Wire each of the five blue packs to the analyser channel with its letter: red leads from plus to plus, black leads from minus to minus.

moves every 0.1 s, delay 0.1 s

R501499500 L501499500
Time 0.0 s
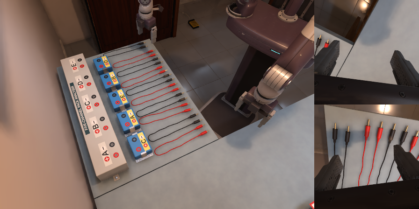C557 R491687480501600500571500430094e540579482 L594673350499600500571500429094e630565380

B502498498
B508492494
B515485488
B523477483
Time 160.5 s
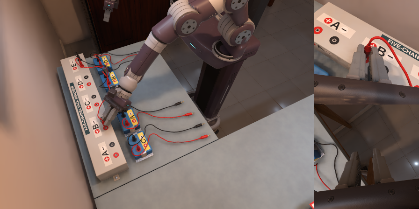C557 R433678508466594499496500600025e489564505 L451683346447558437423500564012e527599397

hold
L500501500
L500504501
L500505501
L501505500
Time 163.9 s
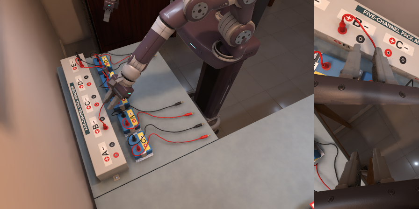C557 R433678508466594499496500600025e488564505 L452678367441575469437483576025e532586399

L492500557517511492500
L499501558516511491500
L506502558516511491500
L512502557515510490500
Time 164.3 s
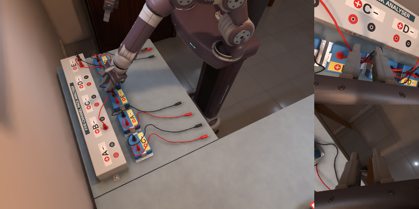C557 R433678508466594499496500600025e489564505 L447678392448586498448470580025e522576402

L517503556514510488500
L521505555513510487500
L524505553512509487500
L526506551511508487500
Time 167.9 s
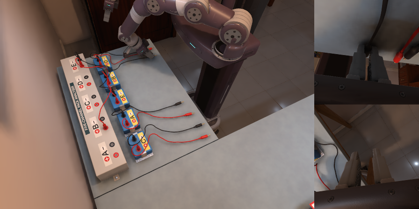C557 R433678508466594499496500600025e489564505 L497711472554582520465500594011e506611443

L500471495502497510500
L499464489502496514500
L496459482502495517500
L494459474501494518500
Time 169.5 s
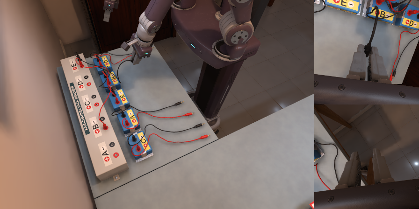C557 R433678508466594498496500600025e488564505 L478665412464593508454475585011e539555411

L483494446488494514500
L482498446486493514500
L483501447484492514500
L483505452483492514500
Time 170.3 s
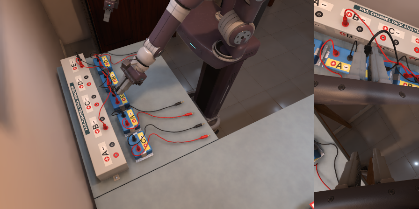C557 R433678508466594499496500600025e488564505 L464667372437567461443493582011e543573405

L496511492489495505500e484519504
L499507496e490512503
L500501499498499501500e497504501
Le499501500
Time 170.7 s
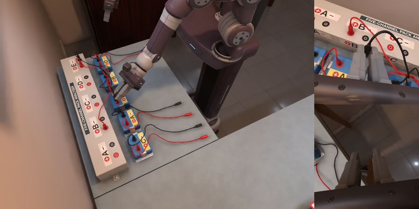C557 R433678508466594499496500600025e489564505 L462671369436558449438500578011e536580406

hold
L499499498
L489499490
L478499481
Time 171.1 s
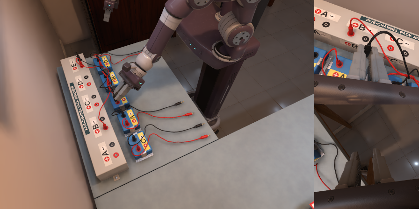C557 R433678508466594499496500600025e489564505 L461671369436558449438500578011e536580406

L475506479
L478512481
L486517488
L495519495
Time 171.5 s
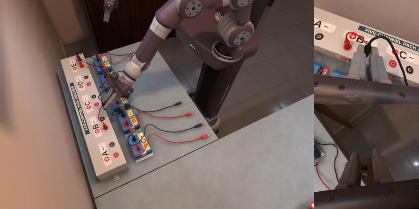C557 R432678508466594499496500600025e489564505 L450675360436558449438500578011e529586401

L501518499
L502514500
L501510500
L500506499
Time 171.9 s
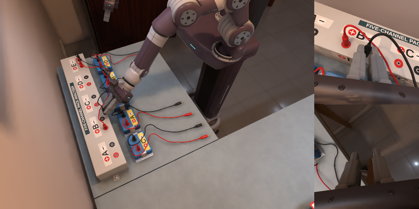C557 R433678508466594499496500600025e489564505 L450683359436558449438500578011e526593399

L498502497
L495499495
L494499494
L494499494
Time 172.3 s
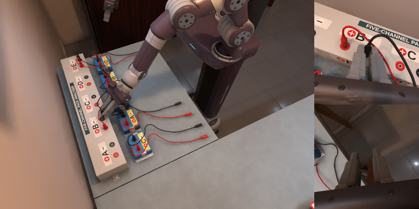C557 R433678508466594499496500600025e489564505 L448684358436558449438500578011e525595398

hold
L500499499
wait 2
L501502500
L500505500
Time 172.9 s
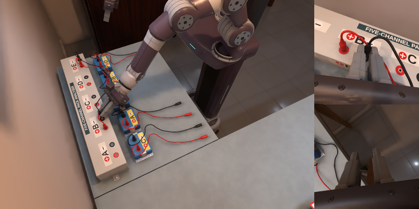C557 R433678508466594499496500600025e489564505 L446684357436558449438500578011e524595398

L500506500
L501507500
L502510500
L502513500
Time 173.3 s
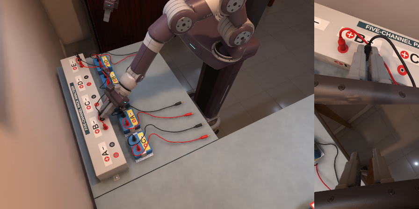C557 R433678508466594499496500600025e489564505 L446687357436557449438500578011e523598398

L502514500
L502516500
L502514500
hold
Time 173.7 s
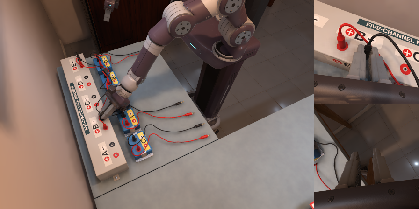C557 R433678509466594498496500600025e488564505 L446689357435555448438500578011e522601397

L502514500502501497500
hold
hold
L502507500
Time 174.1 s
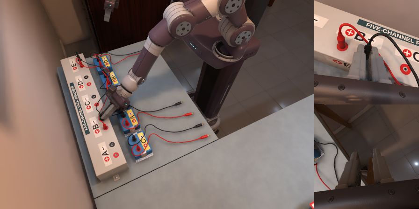C557 R433678508466594498496500600025e488564505 L446689356434554448438500578011e522602397

L502501500
L502500500
L502500500501500499514
hold
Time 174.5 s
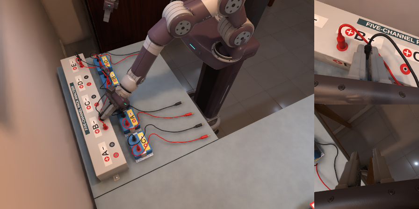C557 R432678508466594499496500600025e489564505 L446689356435557449438500579011e523600397

hold
hold
L502498500
L507493504
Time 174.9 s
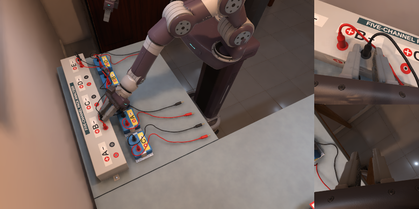C557 R433678508466594499496500600025e489564505 L446689357436557449438500579025e523600397

L513487509
L518480513
L520478515501499500500
L514485510505493499500
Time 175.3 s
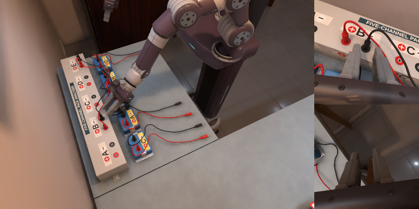C557 R433678508466594499496500600025e489564505 L452683361435557449438500579025e526594400

L506493504508486499500
L503497501510482499500
L505497501512479499500
L508497502514476500500
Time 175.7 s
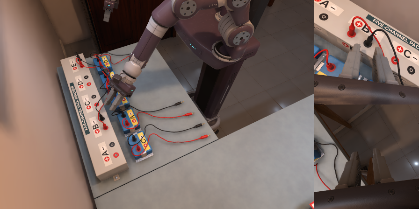C557 R433678508466594499496500600025e489564505 L455680363448565444423491563025e526587403

L510496501516473501500
L513497500518470502500
L515498499518469503500
L516499498518468504500
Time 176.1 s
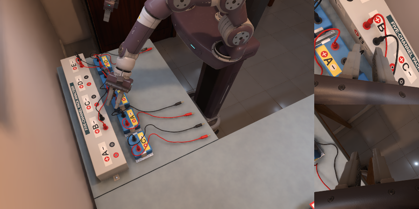C557 R433678508466594499496500600025e489564505 L459678364469578445405478522025e521581404

L518500498517468504500
L520500497517468505500
L522500496516469507500
L524501495515468508500
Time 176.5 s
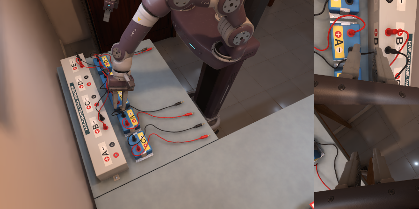C557 R433678508466594499496500600025e489564505 L466679363486589457409471469025e520578400

L524502494515468508500
L525503494514468508500
L526503493513468509500
L528504493512468509500
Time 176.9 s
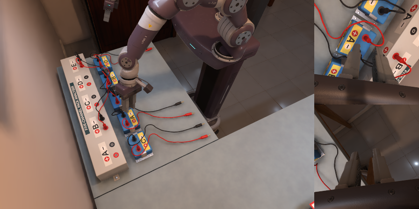C557 R433678508466594499496500600025e489564505 L477680361491596473440473425025e525574394

L529504493511467509500
L530505492510467510500
L531505492509467510500
L531505492508467509500
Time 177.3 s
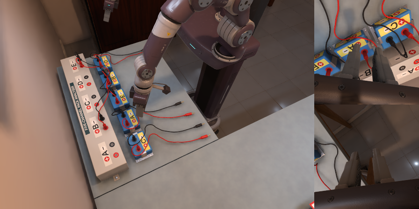C557 R433678508466594499496500600025e489564505 L489682357487598483489482402025e532571388

L531506492507467509500
L532506491506466509500
L533507491505466509500
L533507492504466508500
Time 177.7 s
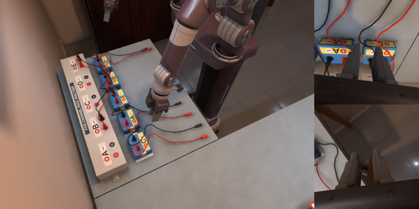C557 R433678508466594499496500600025e489564505 L503685353481597485541495409025e540569383

L533507492503466508500
L533508492503465508500
L534509492503465507500
L534509493502465505500
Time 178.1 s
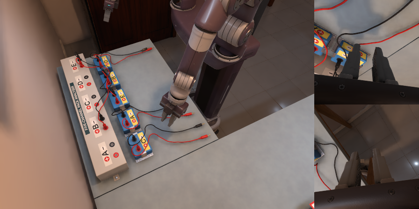C557 R433678508466594499496500600025e489564505 L517688349478595479582507443025e551572384

L533509493501465504500
L531510494501465504500
L531509495502465503500
L530509496502465502500
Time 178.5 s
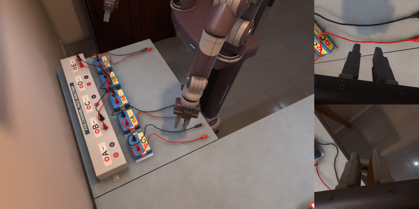C557 R433678508466594499496500600025e489564505 L530692346484594471599515493025e556574385

L529509496501464502500
L527509496501464501500e496504489
L525509497502465500500
L524508498502464499500
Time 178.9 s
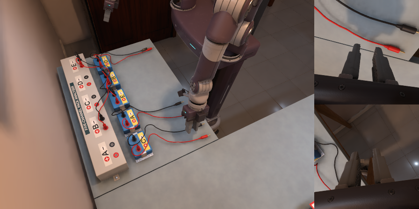C557 R433678508466594499496500600025e489564505 L542696344498595469587517547025e556575380

L522508498502464499500
L519508498503465499500
L518507499503465499500
L516506500504465499500
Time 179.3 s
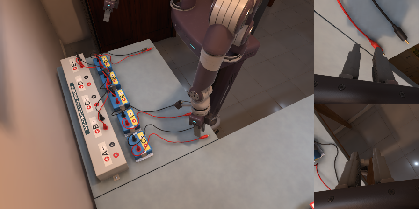C557 R433678508466594499496500600025e489564505 L551700343514596477549513586025e552577371

L513506501504466499500
L510506501504469498500
L506504501504473499500
L504503501504476499500
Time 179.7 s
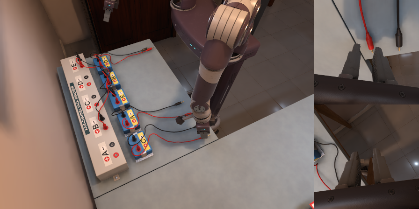C557 R433678508466594499496500600025e489564505 L556703343524597493503507600025e549579359

L503502501503479499500
L502502502503481500500
L501502502503483500500
L501501501502490500500
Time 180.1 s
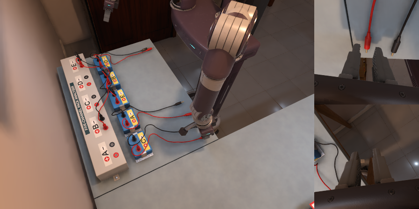C557 R433678508466594499496500600025e489564505 L557705344525597506471501596025e549581353

L500500500501496500500
hold
L501499501
L501499501500501499497
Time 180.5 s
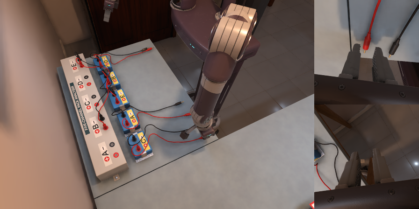C557 R433678508466594499496500600025e489564505 L557705344524597509465500594025e550582352

L502502501502500494500
L503505500504500488500
L503507500505500486500
L502508500505500486500
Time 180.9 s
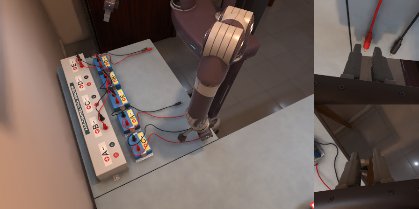C557 R433678508466594499496500600025e489564505 L558706344536592513465500594022e546585351

L502508501504500486500
L501507500504501487500
L501507500503501492500
L501508501501500497500
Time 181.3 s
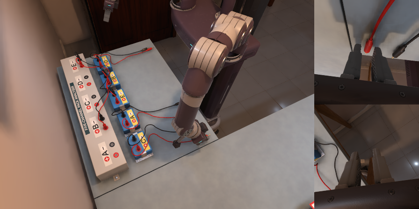C557 R433678508466594499496500600025e489564505 L558710344553582520465500594022e539596350

L501505501
L501502501499500500478
hold
L501500500500500501500
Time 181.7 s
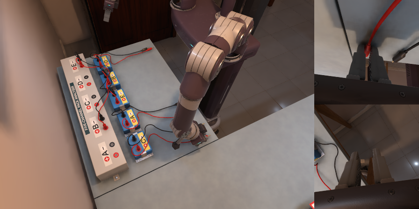C557 R433678508466594499496500600025e489564505 L558712344554582520465501594011e538599349

hold
L501499500
L501494500
L500487501499500500500
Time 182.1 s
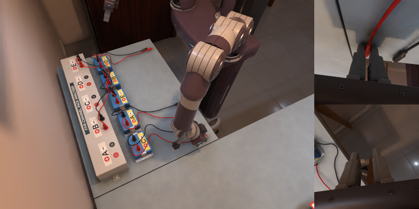C557 R433678508466594499496500600025e489564505 L558712344554582520465500594011e538599349

L498478502494501499500
L496470503487502499500
L489463507482502500500
L482459510480503501500
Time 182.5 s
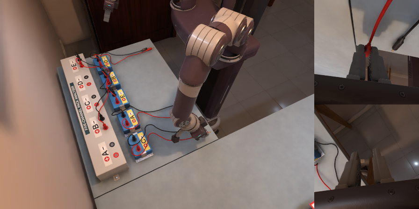C557 R433678508466594499496500600025e489564505 L556701345554584507467513593011e537589354

L474460513479503503500
L469462516480502505500
L464466518481502508500
L461470519482502509500
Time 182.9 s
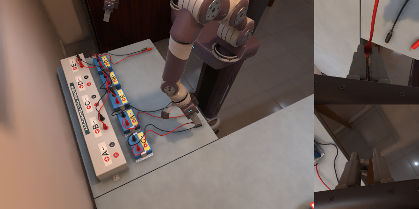C557 R433678508466594499496500600025e489564505 L544684351549584478469540586011e533571374

L458474520484502510500
L456476520485502512500
L455479521487502513500
L454482521488502514500
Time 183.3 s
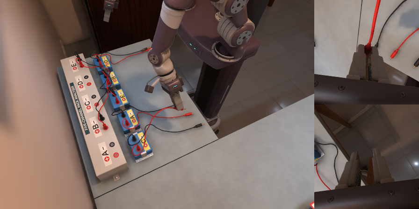C557 R433678508466594499496500600025e489564505 L525673360534583456464555575011e531562394

L451484521489502515500
L450485521490502516500
L449487522491503517500
L449490522492504518500
